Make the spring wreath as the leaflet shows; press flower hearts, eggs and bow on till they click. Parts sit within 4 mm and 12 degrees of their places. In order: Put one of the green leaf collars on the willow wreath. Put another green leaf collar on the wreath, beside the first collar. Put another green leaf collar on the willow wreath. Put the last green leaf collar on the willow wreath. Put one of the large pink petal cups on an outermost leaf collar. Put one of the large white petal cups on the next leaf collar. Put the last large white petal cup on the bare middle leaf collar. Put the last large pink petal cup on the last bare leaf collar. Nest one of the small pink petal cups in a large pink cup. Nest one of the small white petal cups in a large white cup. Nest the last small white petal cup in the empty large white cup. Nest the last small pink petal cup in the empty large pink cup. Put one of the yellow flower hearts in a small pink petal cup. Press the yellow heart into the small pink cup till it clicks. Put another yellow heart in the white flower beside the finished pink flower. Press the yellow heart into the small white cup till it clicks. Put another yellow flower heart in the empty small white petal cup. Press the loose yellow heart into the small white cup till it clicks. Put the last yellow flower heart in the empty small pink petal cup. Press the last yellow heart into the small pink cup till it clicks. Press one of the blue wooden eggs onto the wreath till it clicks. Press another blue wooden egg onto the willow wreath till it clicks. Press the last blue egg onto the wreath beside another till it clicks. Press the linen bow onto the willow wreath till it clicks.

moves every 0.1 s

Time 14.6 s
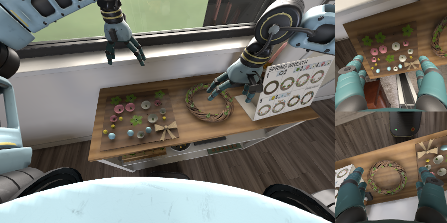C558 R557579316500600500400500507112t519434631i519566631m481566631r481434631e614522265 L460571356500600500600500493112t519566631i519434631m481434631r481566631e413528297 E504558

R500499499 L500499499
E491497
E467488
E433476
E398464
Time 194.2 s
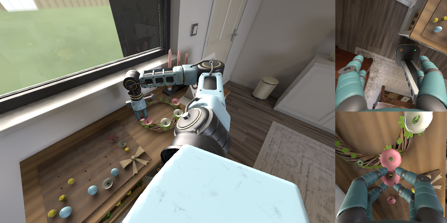C545 R467617354500600500545500410013t519486629i519515630m481511629r481486630e542553349 L404575186500600500539500592112t519566631i519434631m481434631r481566631e434545120 E433545

R519506509
R521509509
R516511507
R510512504
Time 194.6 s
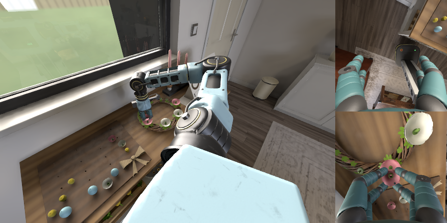C545 R472620357500600500545500410013t519486629i519515630m481511629r481486630e546550348 L404575186500600500539500592112t519566631i519434631m481434631r481566631e434545121 E433545

R504511502r500512495
R502510500
R501508500
hold
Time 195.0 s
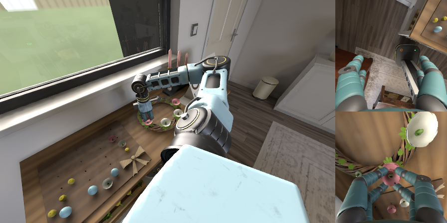C545 R473623357500600500545500410012t519487629i519515630m481511629r481486630e546550348 L404575186500600500539500592112t519566631i519434631m481434631r481566631e434545120 E433545

R501502499
Rt500501500
hold
Ri500489495
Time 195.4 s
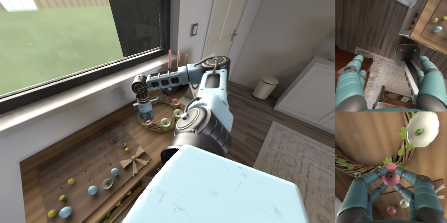C545 R473624357500600500545500410013t519486629i519515630m481512630r481486630e546550348 L404575186500600500539500592112t519566631i519434631m481434631r481566631e434545120 E433545

hold
R501501500t499503499
R501503500
hold
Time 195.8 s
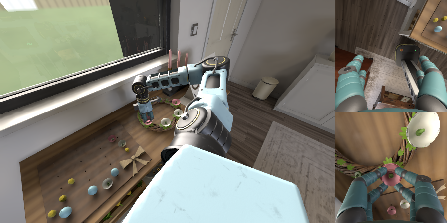C545 R473625357500600500545500410014t519484630i519515630m481513630r481486630e546550348 L404575186500600500539500592112t519566631i519434631m481434631r481566631e434545121 E433545

R501502499
hold
hold
hold
Rt500503499i500492497m500494498r500509497
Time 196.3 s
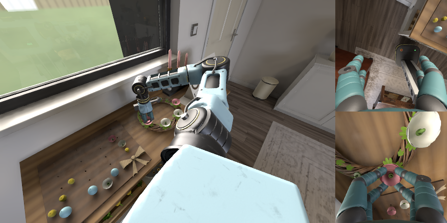C545 R473625357500600500545500410014t519484630i519515630m481514630r481486630e546550348 L404575186500600500539500592112t519566631i519434631m481434631r481566631e434545120 E433545

Rt500501500i500497499m500498500r500503499
R500499500t500499500i500501500m500501500r500499500
Rt500497500i500503500m500504500r500497500
Rt500495500i500505500m500505500r500496500
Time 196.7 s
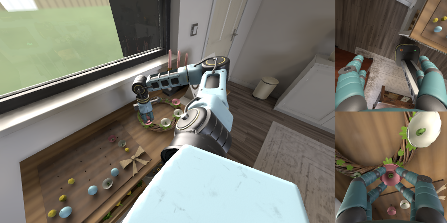C545 R473625357500600500545500410020t520482630i519518630m481516631r481483631e546550348 L404575186500600500539500592112t519566631i519434631m481434631r481566631e434545120 E433545

R501499499t499490500i500510500m500512500r500489500
Rt499490501i500511500m500512500r500488500
R501499499t499495501i500507501m500508500r500492500
Ri500502501m500503500r500497500
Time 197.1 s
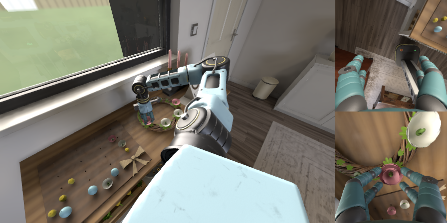C545 R473625357500600500545500410038t519473631i519527631m481527631r481472631e546550348 L404575186500600500539500592112t519566631i519434631m481434631r481566631e434545121 E433545

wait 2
R501498499
R501496499
R501487499
R500478499500502500500
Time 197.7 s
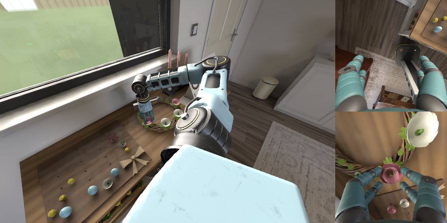C545 R473623357500600500545500410037t519473631i519527631m481527631r481472631e546550347 L404575186500600500539500592112t519566631i519434631m481434631r481566631e434545120 E433545

R498468497500508500500
R494464493500515500500
R486469484500521500500
R478480477500523500500
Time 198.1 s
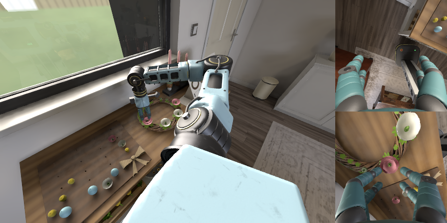C545 R470613355500600500530500405037t519473631i519527631m481527631r481473631e547549347 L404575186500600500539500592112t519566631i519434631m481434631r481566631e434545121 E433545

R472492471500524500500
R469499468500525500500
R468504467500525500500
R469507467500525500500
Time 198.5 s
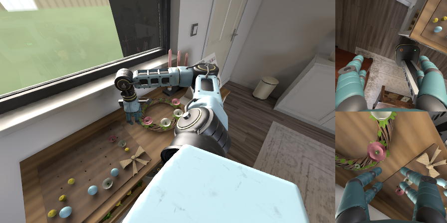C545 R460612345500600500503500400037t519473631i519527631m481527631r481473631e538557350 L404575186500600500539500592112t519566631i519434631m481434631r481566631e434545121 E433545

R470511468500524500500
R471515469500524500500e464526502
R472520470500524500500
R473523471500525501500
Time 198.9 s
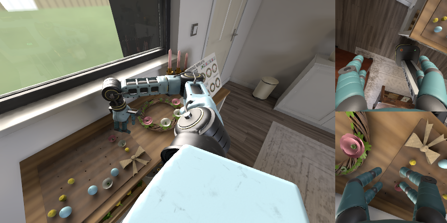C545 R451617336501600500477501403037t519473631i519527631m481527631r481473631e527565351 L404575186500600500539500592112t519566631i519434631m481434631r481566631e434545121 E433545

R474525473500525501500
R476525474500523501500
R480521478500518501500
R485516483500511501500
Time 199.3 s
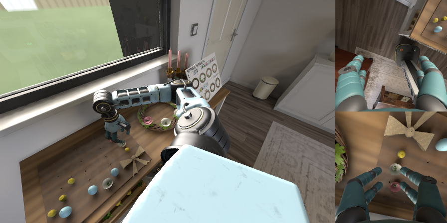C545 R443625328500600500454501411037t519473631i519527631m481527631r481473631e517573350 L405575186500600500539500592112t519566631i519434631m481434631r481566631e434545121 E433545

R492510490
R497505495
R500501498500501500500
hold
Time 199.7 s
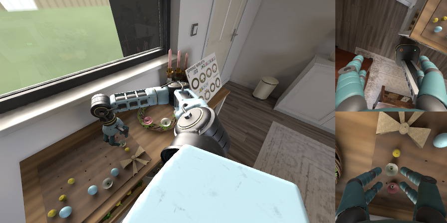C545 R442627326500600500452500412037t519473631i519527631m481527631r481473631e515575349 L405575186500600500539500592112t519566631i519434631m481434631r481566631e434545121 E433545

hold
hold
R500508500
R500517500
R501525500
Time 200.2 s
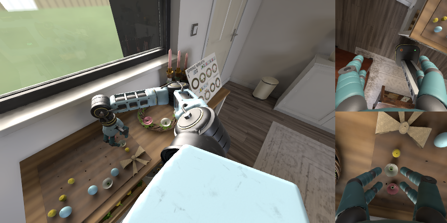C545 R441628326501600500451501413037t519473631i519527631m481527631r481473631e514576349 L405575186500600500539500592112t519566631i519434631m481434631r481566631e434545121 E433545

R501527500
R502524499
R501518499
R501510500500500501500
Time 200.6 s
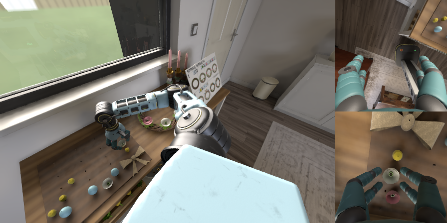C545 R441636326501600500451501413037t519473631i519527631m481527631r481473631e514578348 L405575186500600500539500592112t519566631i519434631m481434631r481566631e434545121 E433545

R501505500
hold
hold
hold
Rt500505500i500495500m500496500r500504500
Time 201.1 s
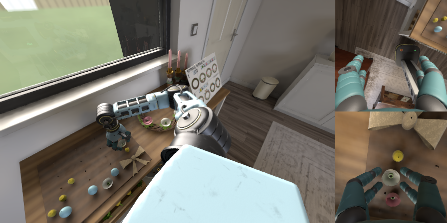C545 R441638326500600500451500413037t519473631i519527631m481527631r481473631e515578348 L405575186500600500539500592112t519566631i519434631m481434631r481566631e434545121 E433545

hold
Rt500505500i500494500m500496500r500504500
Rt500505500i500494500m500496500r500504500
Rt500505500i500494500m500496500r500504500
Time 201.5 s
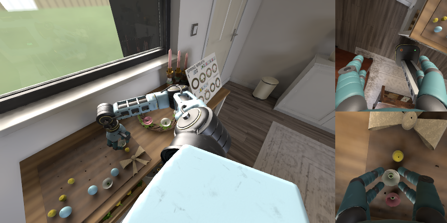C545 R441638326500600500451500413025t519479631i519521631m481523631r481477631e515578348 L405575186500600500539500592112t519566631i519434631m481434631r481566631e434545121 E433545

Rt500505500i500494500m500496500r500504500
Rt500505500i500494500m500496500r500504500
Rt500505500i500494500m500496500r500504500
Rt500501500i500499500m500496500r500504500
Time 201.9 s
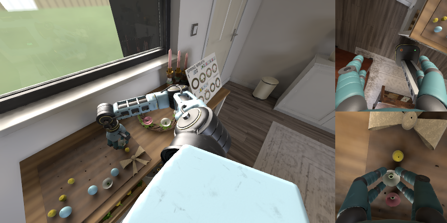C545 R441638326500600500451500413015t519484631i519516632m481519631r481481631e515578348 L404575186500600500539500592112t519566631i519434631m481434631r481566631e434545121 E433545

Rt500503499i500495498m500497499r500503499
Rt500506497i500490495m500492497r500508497
hold
R501498500i500491496
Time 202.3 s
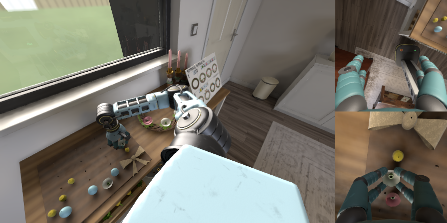C545 R441638326500600500451500413012t519486630i519514631m481518630r481482630e515578348 L404575186500600500539500592112t519566631i519434631m481434631r481566631e434545121 E433545

R501493500
R501485500
R501474500
R501465499
